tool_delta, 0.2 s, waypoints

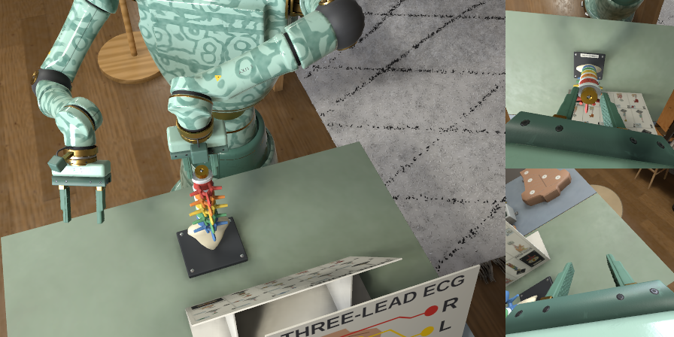R -360 996 627, -2 76 -65, -100 0 4, 61. L -105 907 684, 2 100 -1, 99 -1 17, 41. Base. Camera 1218, 0 80 60, 100 0 0

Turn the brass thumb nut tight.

R500500500 L501500500499500456460 B500500500
